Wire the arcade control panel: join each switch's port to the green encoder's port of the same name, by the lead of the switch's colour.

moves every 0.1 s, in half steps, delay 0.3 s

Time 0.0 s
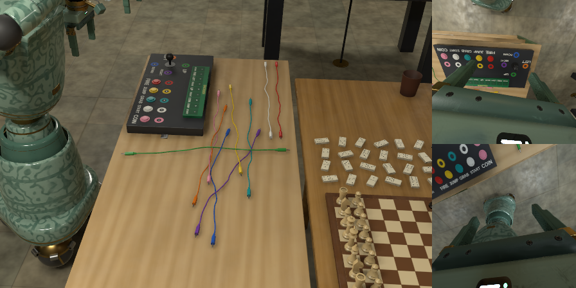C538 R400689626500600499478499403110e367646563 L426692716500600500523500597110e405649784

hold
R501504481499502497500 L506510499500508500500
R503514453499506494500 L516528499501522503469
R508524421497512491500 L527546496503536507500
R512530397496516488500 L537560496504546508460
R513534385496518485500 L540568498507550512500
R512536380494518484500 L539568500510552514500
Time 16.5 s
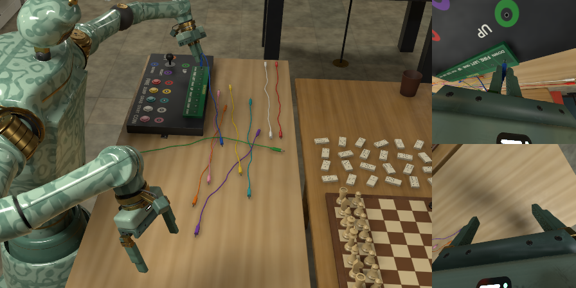C538 R477712438531594484455500411110e395676419 L488750719535585461575499567010e418690690

L499538502
L499534502
hold
hold
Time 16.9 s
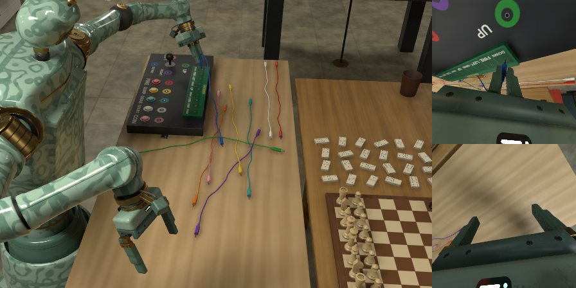C538 R477712438531594485455500411110e395676419 L488752719537584461574499567011e419691690

hold
L500518500
L498510499
L498504499
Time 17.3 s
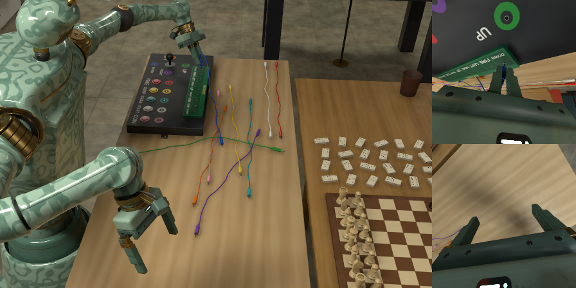C538 R477712438531594485455500411110e395676419 L488752719537584461574499567010e419692690

L498496499
L498490499
L500488500
L499492502
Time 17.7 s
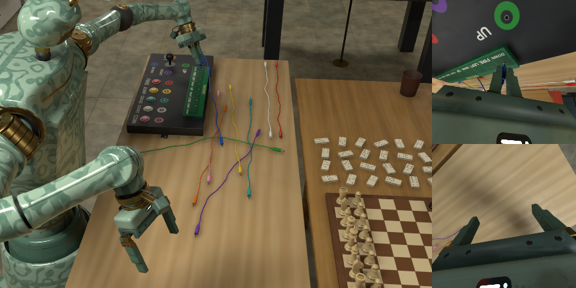C538 R477712438530594484455500411110e395676419 L488752719535585461575500567010e418691690

hold
hold
hold
hold
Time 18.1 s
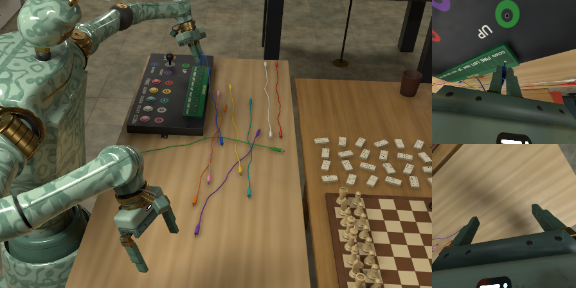C538 R477712438531594484455500411110e395676419 L488751719535586462575500567010e418690690

L501502498
hold
L502502497
hold
L500502500
L499504502
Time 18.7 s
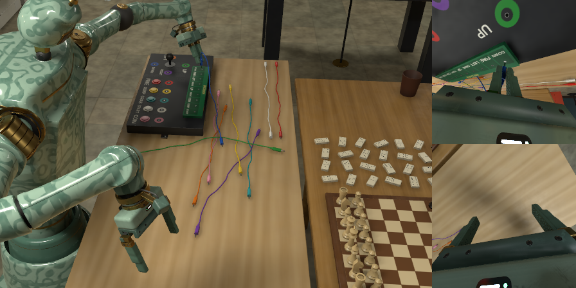C538 R477712438530594484455500411110e395676419 L488751719535585461575500567010e418691690

L500506500
L500506500
L500506500
hold
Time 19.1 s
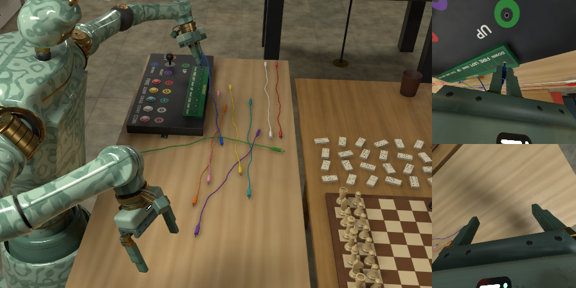C538 R477712438530594484455500411110e395676419 L489752719535585461575500567010e419691690

hold
L498506499
L499506497
hold
L499508497
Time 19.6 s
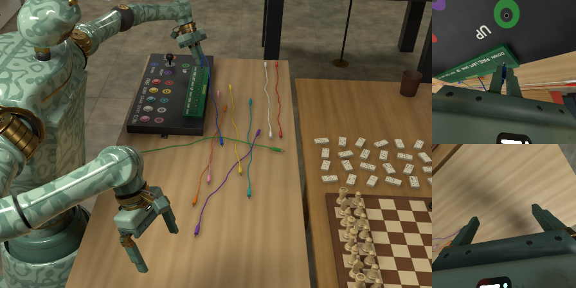C538 R477712438531594484455500411110e395676419 L489752719535585461575499567010e419691690

hold
L497504501
hold
hold
